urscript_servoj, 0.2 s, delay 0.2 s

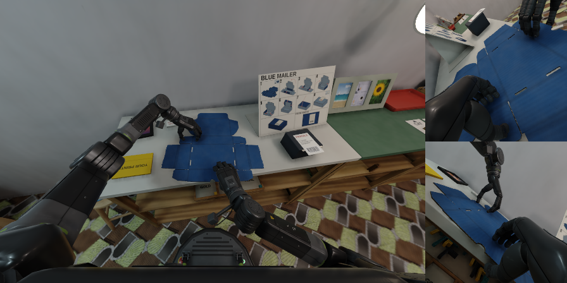R joints 7 31 -59 127 -34 -56 58, 359 -25 825, 50 18 -85, 79 29 53, 46, tips 15 16 124, 21 77 126, 4 77 125, -12 77 122, -28 79 109. L joints 63 21 -53 52 89 -79 -70, 562 116 837, -4 -1 -100, -1 100 -1, 52, tips 15 -13 124, 21 -80 126, 4 -80 125, -12 -81 122, -28 -83 109. Torso joints 298. Base. Head 0 48. Camera 85 0 1384, 64 0 -77, 0 -100 0
servoj([0.1254, 0.5344, -1.0237, 2.2216, -0.5908, -0.9791, 1.0092]) # right
rq_move(134) # right
set_thumb([0.015, 0.016, 0.124]) # right
set_index([0.021, 0.077, 0.126]) # right
set_middle([0.004, 0.077, 0.125]) # right
set_ring([-0.012, 0.077, 0.122]) # right
set_little([-0.028, 0.079, 0.109]) # right
servoj([1.0975, 0.3580, -0.9336, 0.9090, 1.5603, -1.3811, -1.2139]) # left
rq_move(116) # left
set_thumb([0.015, -0.013, 0.124]) # left
set_index([0.021, -0.080, 0.126]) # left
set_middle([0.004, -0.080, 0.125]) # left
set_ring([-0.012, -0.081, 0.122]) # left
set_little([-0.028, -0.083, 0.109]) # left
set_torso([0.298])
set_base([0.000, 0.000, 0.0000])
set_head([0.0017, 0.8392])

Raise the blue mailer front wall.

servoj([0.1790, 0.5242, -1.0069, 2.2828, -0.4921, -1.0568, 0.9374]) # right
rq_move(133) # right
set_index([0.021, 0.077, 0.125]) # right
set_little([-0.027, 0.079, 0.109]) # right
servoj([1.0890, 0.3525, -0.9374, 0.8917, 1.5575, -1.3760, -1.2228]) # left
set_thumb([0.016, -0.015, 0.125]) # left
set_index([0.020, -0.080, 0.126]) # left
set_middle([0.003, -0.085, 0.128]) # left
set_base([0.000, 0.000, -0.0001])
set_head([0.0031, 0.8377])
